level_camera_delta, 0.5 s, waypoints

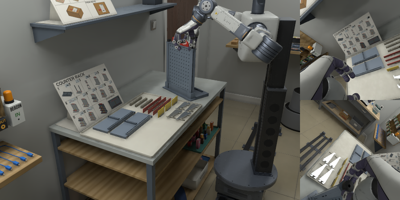R 269 422 1813, 0 100 1, -48 1 -88, 17, tips 16 30 124, 24 61 125, 6 64 125, -10 40 59, -21 40 53. L 163 334 1397, 0 100 0, 97 0 -25, 33, tips 15 -23 125, 24 -70 125, 6 -71 125, -10 -40 66, -21 -39 59. Base. Camera 791, -1 40 92, 100 2 0

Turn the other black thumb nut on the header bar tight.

R500500500500612500485t502518495i498492497m499489496r500502496l500501498 L500500500500501500501t500500500i500500501m500500500r499500500l501500500 B500500500
